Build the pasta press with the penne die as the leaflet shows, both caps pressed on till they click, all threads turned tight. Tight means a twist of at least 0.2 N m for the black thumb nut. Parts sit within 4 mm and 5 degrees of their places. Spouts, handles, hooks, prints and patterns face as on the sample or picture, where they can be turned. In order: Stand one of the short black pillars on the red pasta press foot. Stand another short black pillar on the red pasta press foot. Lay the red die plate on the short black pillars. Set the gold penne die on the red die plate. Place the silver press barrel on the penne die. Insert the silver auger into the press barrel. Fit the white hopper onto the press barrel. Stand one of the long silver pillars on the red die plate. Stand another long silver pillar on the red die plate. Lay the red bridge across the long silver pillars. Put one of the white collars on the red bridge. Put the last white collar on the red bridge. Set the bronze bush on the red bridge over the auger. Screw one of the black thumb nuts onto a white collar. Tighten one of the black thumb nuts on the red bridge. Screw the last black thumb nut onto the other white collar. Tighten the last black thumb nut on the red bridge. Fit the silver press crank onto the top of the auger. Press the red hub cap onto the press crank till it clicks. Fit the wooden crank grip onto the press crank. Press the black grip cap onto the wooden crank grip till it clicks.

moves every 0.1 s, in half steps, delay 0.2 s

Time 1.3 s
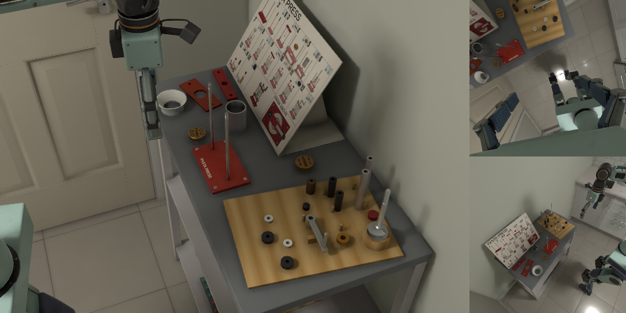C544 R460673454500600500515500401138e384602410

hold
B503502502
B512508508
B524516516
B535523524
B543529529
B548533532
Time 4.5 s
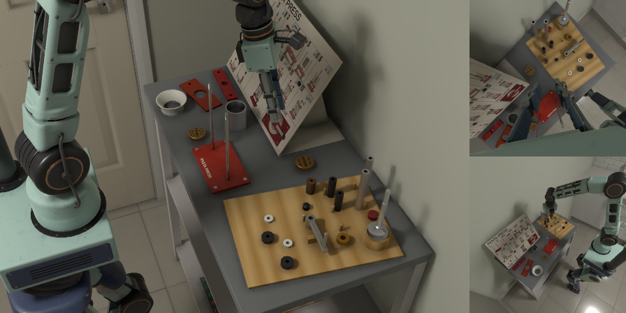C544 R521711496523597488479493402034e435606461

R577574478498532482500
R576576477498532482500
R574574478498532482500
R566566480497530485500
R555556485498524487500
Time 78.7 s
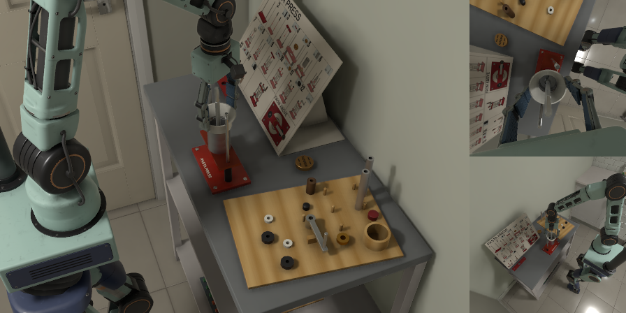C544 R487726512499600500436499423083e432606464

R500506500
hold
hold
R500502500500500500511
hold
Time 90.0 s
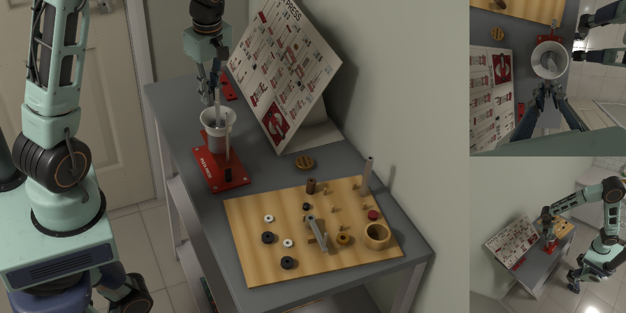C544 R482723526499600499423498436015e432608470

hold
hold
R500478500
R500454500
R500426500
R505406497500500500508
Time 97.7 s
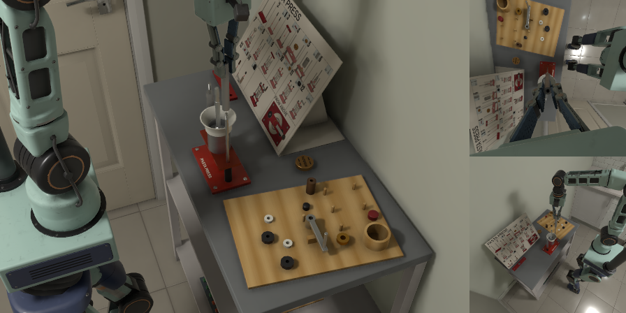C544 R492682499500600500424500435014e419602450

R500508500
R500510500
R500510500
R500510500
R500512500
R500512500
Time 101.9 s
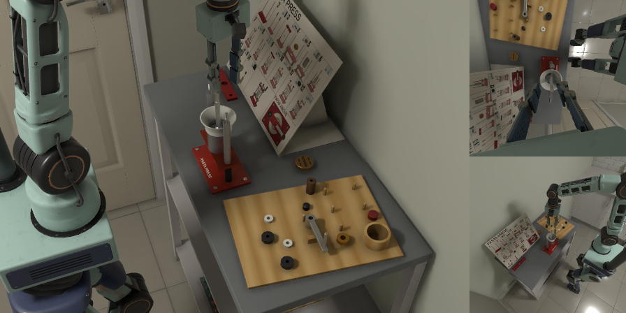C544 R491697511500600499421500439039e425604456

R497538598503512501500
R497554590502510499500
R497560586502510499500
R496562584502510499500
R497562583502508499500
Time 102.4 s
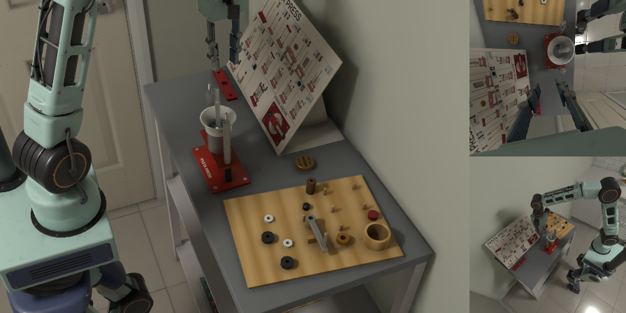C544 R491705537500600499415499448039e435609472

R496562582502508499500
R497564583502510499500
R497564583502510499500
R497562583503508501500
R497562583503508501500
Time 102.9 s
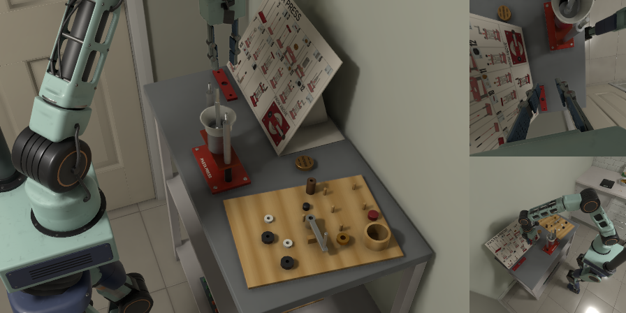C544 R490722560500600499410499456039e443621491

R499562582502510499500
R497564583502510499500
R497566583502510499500
R500566577503510498500
R498568559
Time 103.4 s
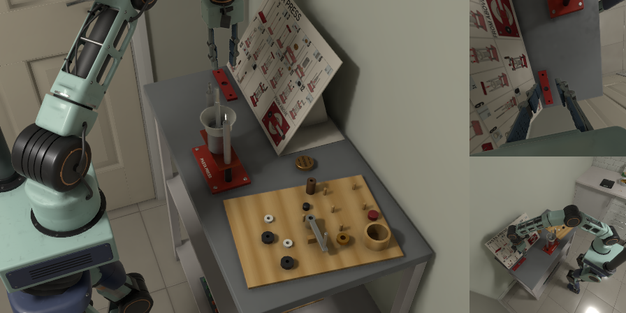C544 R489739583499600498407499464039e447640509

R499566539502504499500
R502554521
R501538509
R501520502
R500510500
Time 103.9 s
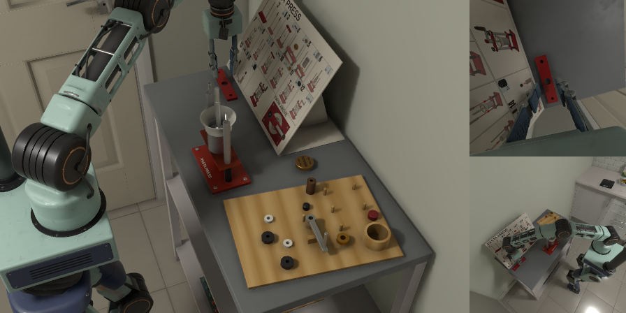C544 R489756595500600499405499468039e449660521

hold
hold
R500500500
hold
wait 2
R502502499
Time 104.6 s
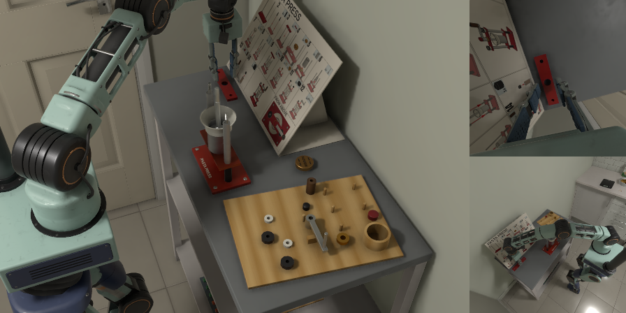C544 R489758595500600499405500468039e449661521

R502508499
R500512500
R500512500
R500510500
R500512500
R500512500
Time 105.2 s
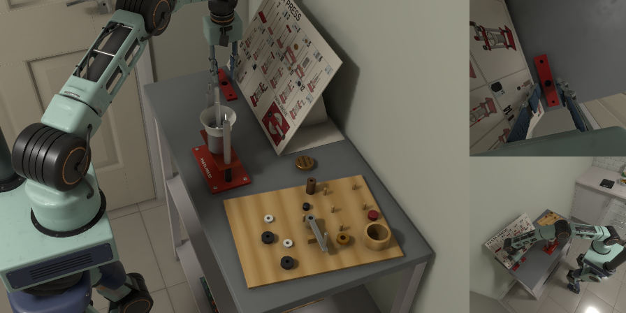C544 R489760595500600499405500468039e449662521

R500512500
R500510500
R500512500
R501512502
R501510502
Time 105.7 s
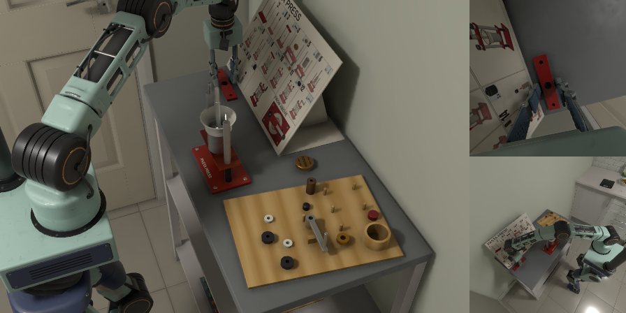C544 R489763595500600499405500468039e450664522

R500508500
hold
hold
hold
R500500500501500502480
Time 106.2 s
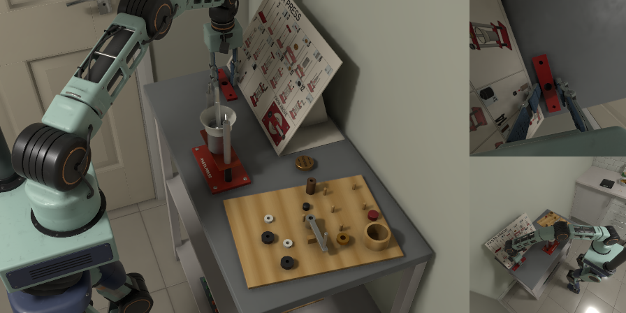C544 R489766595500600499405500468039e450665522

hold
hold
hold
hold
hold
hold
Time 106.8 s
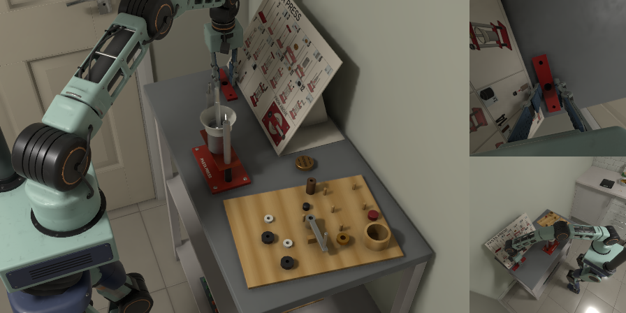C544 R489766595499600500405499468031e450665522

hold
R500480500
R499456498
R500426493
R500410481
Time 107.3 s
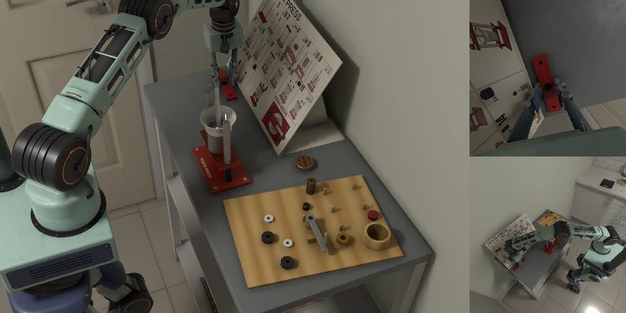C544 R489764595499600500405499468031e450664522

R500408457
R499418436
R499424426
R499428422497498499500e490416437
R498428420
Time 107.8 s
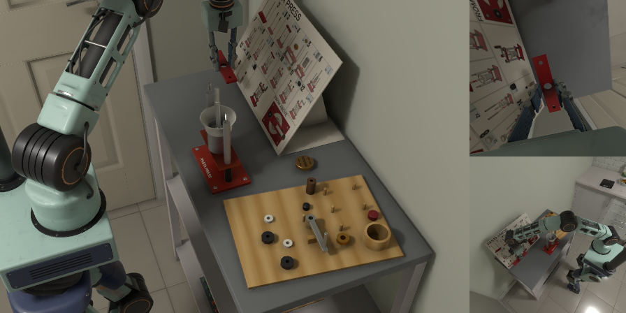C544 R489742586500600501405500468031e447645513

R499426419
R499428419
R499428419
R498428420498498501500
R499428422
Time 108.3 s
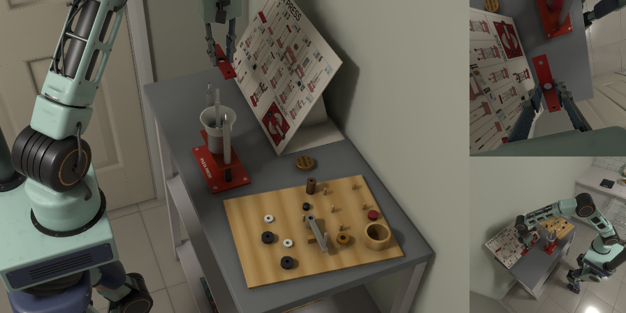C544 R488722564500600501405500467031e442623495

R499428419
R499430419
R499436415
R498446410498498501500
R499460405
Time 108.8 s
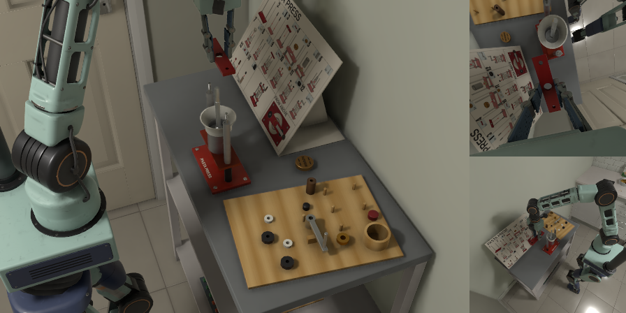C544 R488703542500600501406500467031e434610475

R500476402
R499498419
R499516441496498501500
R500532464
R500540481
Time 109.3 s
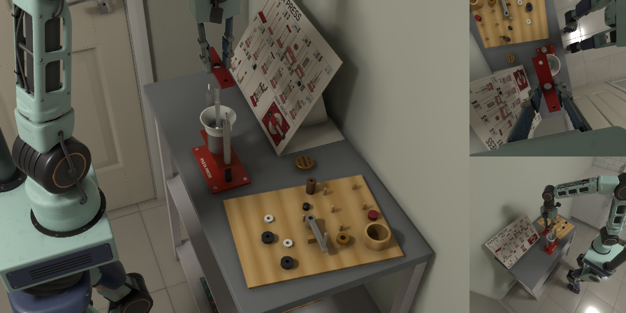C544 R487694518500600501406500466031e425604458

R500540493
R501534497
R500524500
R501512502
hold
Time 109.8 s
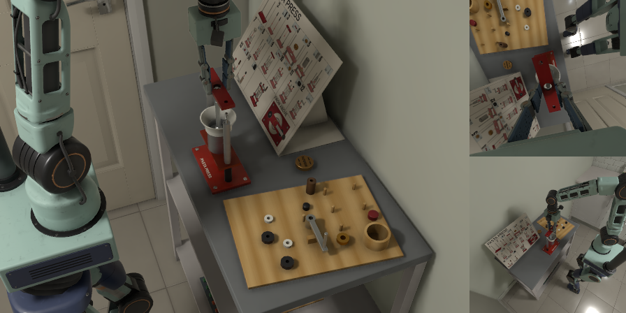C544 R487704512500600499406499465031e425604458

hold
hold
R500502500
R500506500
R498510501
R498512501
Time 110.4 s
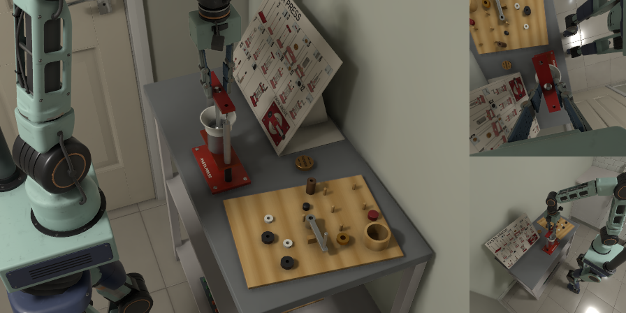C544 R487706512500600499406499465031e425604459

R499512498
R499510498
R500510500
R501510502
R500512500
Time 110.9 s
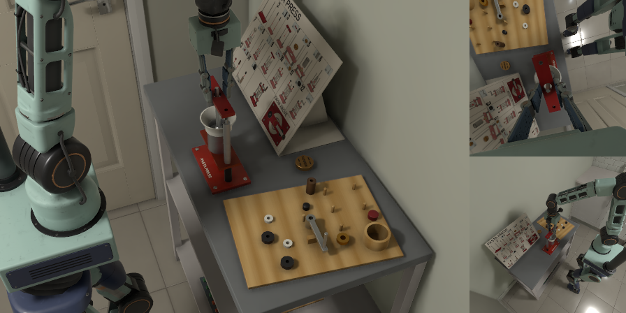C544 R487709512500600499406499465031e426604459

R499512498
R500510500
R500510500
R500510500
R500510500
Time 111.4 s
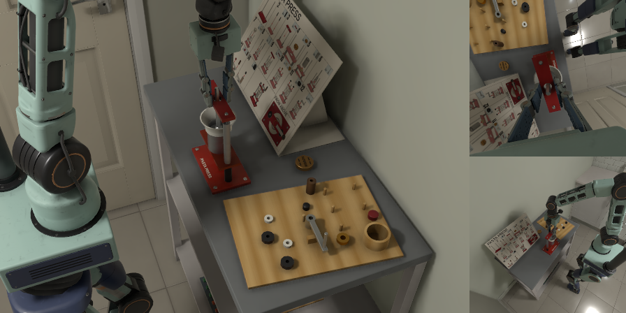C544 R487712512500600499406499465031e427604460

R500510500
R500510500
R500508500
R500506500
hold
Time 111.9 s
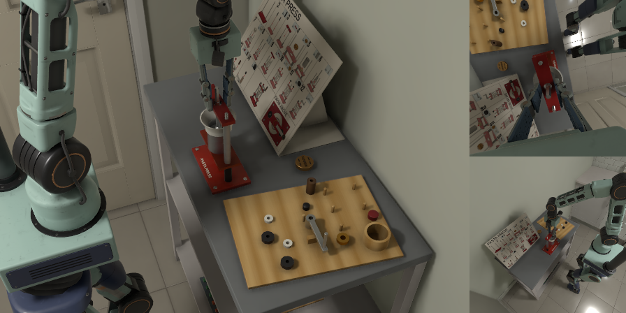C544 R487715512500600499406499465031e428605461

R499500498500500500500
hold
R500500500
R500502500500500500510
hold
